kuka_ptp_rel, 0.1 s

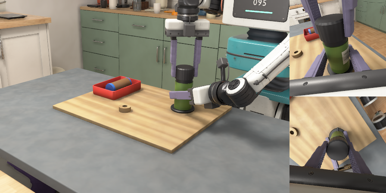R joints 106 22 -99 88 -75 88 -161, 479 -76 139, 0 0 -100, -72 69 0, 59. L joints 96 10 -144 66 -143 -61 50, 476 -87 64, -26 -92 -31, -96 27 0, 57. Torso joints 303. Base. Camera 1311 499 431, -70 -62 -35, -67 74 1

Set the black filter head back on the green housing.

R: PTP_REL {A1 0.38, A2 0.08, A3 -0.56, A4 0.37, A5 0.13, A6 -0.56, A7 8.62}
R: GRIP(49.1)
L: PTP_REL {A1 0.02, A2 0.94, A3 0.86, A4 1.41, A5 -0.20, A6 1.69, A7 -0.14}
L: GRIP(47.4)
